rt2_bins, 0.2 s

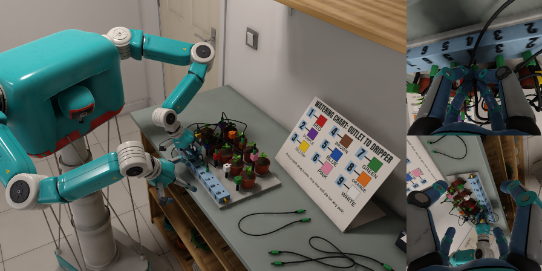R 564 -38 248, 13 63 -76, -99 6 -12, 100, tips 0 -57 124, 57 0 123, 0 57 123, -57 0 123. L 401 267 80, 35 40 -85, -93 2 -37, 5, tips 0 10 119, 9 0 119, 0 -8 119, -9 0 119. Base. Camera 1094 -652 1003, -47 66 -59, 81 58 0

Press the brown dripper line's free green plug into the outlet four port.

0 128 128 128 128 128 128 51 128 128 128 128 128 128 128 128 128 128 128 128 128 128 125 128 128 128 255 128 128 128 128 128 128 128 128 128 128 128 128 128 128 128
